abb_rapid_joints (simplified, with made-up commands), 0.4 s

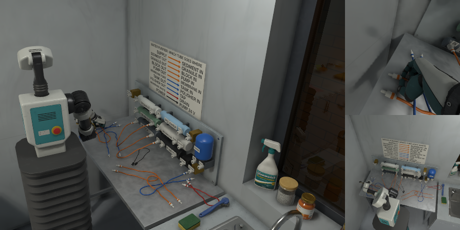R joints 25 11 63 -27 -71 96, 548 -430 820, 29 1 -96, 4 -100 0, 0, tips 18 36 106, 19 54 108, 7 43 70, -10 40 62, -21 39 56. Torso joints 397. Base. Camera -1529 145 1970, 78 -45 -44, -49 -87 5
MoveAbsJ [25.1,11.1,63.2,-27.2,-70.6,96.0], v10, fine, tool0;
g_MoveTo 0.0;
Set_thumb [18.1,36.1,105.9];
Set_index [19.5,53.8,107.9];
Set_middle [6.6,43.2,69.9];
Set_ring [-9.7,40.3,62.0];
Set_little [-20.8,39.2,56.3];
Set_torso [396.9];
Set_base [0.0,0.0,0.0];

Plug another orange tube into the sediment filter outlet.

MoveAbsJ [25.1,11.6,67.5,-26.0,-74.3,93.7], v60, fine, tool0;
g_MoveTo 0.4;
Set_thumb [18.3,40.9,103.7];
Set_index [20.4,48.2,104.7];
Set_middle [6.6,43.2,65.8];
Set_ring [-9.7,40.4,58.0];
Set_little [-20.8,39.7,53.4];
